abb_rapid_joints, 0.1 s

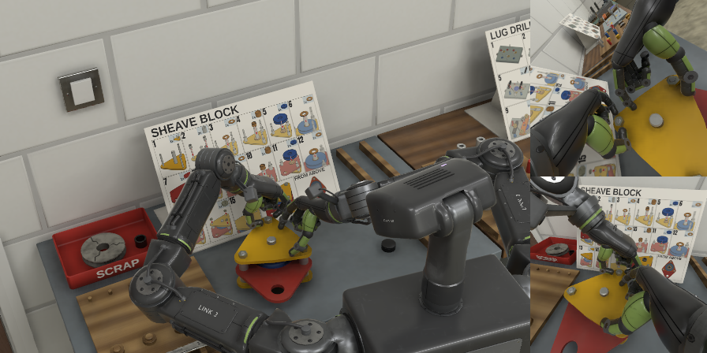R joints 100 16 -89 113 -126 67 -63, 433 131 95, 1 57 -82, 100 3 3, 49, tips 21 3 123, 15 90 124, 7 44 74, -10 40 66, -22 39 60. L joints 83 44 -64 87 103 -79 -30, 515 155 80, 0 0 -100, -30 95 0, 16, tips 20 -26 107, 17 -68 108, 6 -44 64, -10 -43 56, -22 -42 51. Torso joints 313. Base. Camera -752 471 1178, 78 -19 -60, -28 -96 -5
T_ROB_R: MoveAbsJ [99.5,16.1,-89.3,113.3,-126.4,66.7,-63.0], vmax, fine, tool0;
T_ROB_R: g_MoveTo 48.8;
T_ROB_R: Set_thumb [21.2,3.0,123.0];
T_ROB_R: Set_index [14.8,89.9,123.8];
T_ROB_R: Set_middle [6.6,43.7,73.9];
T_ROB_R: Set_ring [-9.6,40.4,66.0];
T_ROB_R: Set_little [-21.6,39.3,59.5];
T_ROB_L: MoveAbsJ [83.5,43.7,-64.3,87.2,102.8,-78.8,-29.7], vmax, fine, tool0;
T_ROB_L: g_MoveTo 15.7;
T_ROB_L: Set_thumb [20.1,-25.7,107.2];
T_ROB_L: Set_index [17.4,-68.4,108.1];
T_ROB_L: Set_middle [6.2,-44.3,64.4];
T_ROB_L: Set_ring [-10.4,-42.6,56.3];
T_ROB_L: Set_little [-22.1,-42.0,51.4];
Set_torso [313.5];
Set_base [0.0,0.0,0.0];

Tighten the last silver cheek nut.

T_ROB_R: MoveAbsJ [98.4,15.5,-90.4,112.3,-125.4,66.4,-63.5], vmax, fine, tool0;
T_ROB_R: g_MoveTo 47.4;
T_ROB_R: Set_thumb [15.0,3.7,123.1];
T_ROB_R: Set_index [10.7,88.4,124.7];
T_ROB_R: Set_middle [6.6,43.7,74.0];
T_ROB_R: Set_ring [-9.6,40.4,66.1];
T_ROB_R: Set_little [-21.5,39.3,59.6];
T_ROB_L: MoveAbsJ [83.4,43.6,-64.3,86.8,102.9,-78.8,-29.9], vmax, fine, tool0;
T_ROB_L: g_MoveTo 28.4;
T_ROB_L: Set_thumb [17.2,-18.4,107.0];
T_ROB_L: Set_index [15.4,-80.3,106.1];
T_ROB_L: Set_middle [6.2,-44.3,70.4];
T_ROB_L: Set_ring [-10.4,-40.9,61.8];
T_ROB_L: Set_little [-21.1,-40.0,57.4];
